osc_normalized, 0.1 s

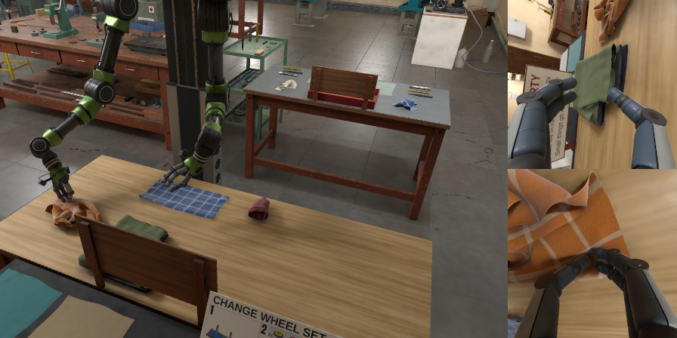R 545 -260 818, 3 12 -99, -17 -98 -12, 6, tips 0 -12 146, 12 11 147, -12 11 147. L 484 222 981, 74 -48 -47, -54 0 -84, 45, tips 0 31 145, 12 -30 146, -12 -30 147. Base. Camera 1525 941 1832, -80 -29 -53, -36 93 3

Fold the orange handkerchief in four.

[-0.030, -0.060, 0.000, 0.000, 0.000, 0.000, 0.83, 0.000, 0.000, 0.000, 0.000, 0.000, 0.000, 0.000, 0.000, 0.000, 0.000, 0.000, 0.000, 0.000, 0.000, 0.000, 0.30, 0.000, 0.000, 0.000, 0.000, 0.000, 0.000, 0.000, 0.000, 0.000, 0.000, 0.000, 0.000]
